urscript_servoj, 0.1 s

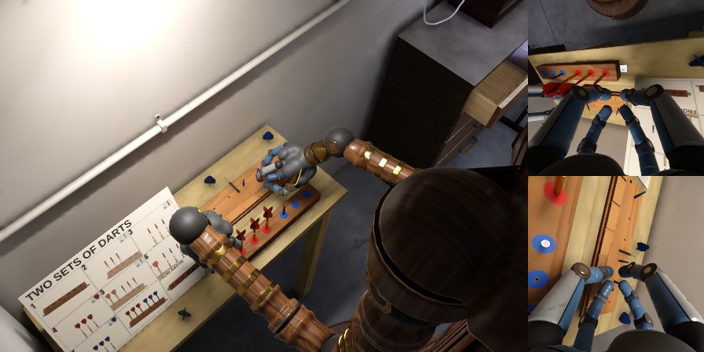R joints -16 -6 7 93 24 -52 24, 628 -69 81, 51 40 -76, 83 -46 31, 21, tips 0 -20 179, 20 0 179, 0 20 179, -20 0 179. L joints -19 -3 25 107 21 -99 -53, 536 204 151, 9 -32 -94, -61 73 -31, 28, tips 0 24 178, 24 0 179, 0 -24 179, -24 0 179. Torso joints 711. Base. Camera 46 576 1431, 37 -40 -84, -70 -71 3
servoj([-0.2852, -0.1061, 0.1218, 1.6261, 0.4154, -0.9162, 0.4173]) # right
rq_move(228) # right
set_thumb([0.000, -0.020, 0.179]) # right
set_index([0.020, 0.000, 0.179]) # right
set_middle([0.000, 0.020, 0.179]) # right
set_ring([-0.020, 0.000, 0.179]) # right
servoj([-0.3314, -0.0561, 0.4350, 1.8623, 0.3643, -1.7350, -0.9270]) # left
rq_move(218) # left
set_thumb([0.000, 0.024, 0.178]) # left
set_index([0.024, 0.000, 0.179]) # left
set_middle([0.000, -0.024, 0.179]) # left
set_ring([-0.024, 0.000, 0.179]) # left
set_torso([0.711])
set_base([0.000, 0.000, 0.0000])

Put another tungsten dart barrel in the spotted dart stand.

servoj([-0.2990, 0.0653, 0.1338, 1.5143, 0.3335, -1.1835, 0.0906]) # right
set_index([0.020, 0.000, 0.180]) # right
set_middle([0.000, 0.021, 0.179]) # right
set_ring([-0.021, 0.000, 0.179]) # right
servoj([-0.3340, -0.0537, 0.4321, 1.8605, 0.3538, -1.7339, -0.9282]) # left
set_base([0.000, 0.000, 0.0001])
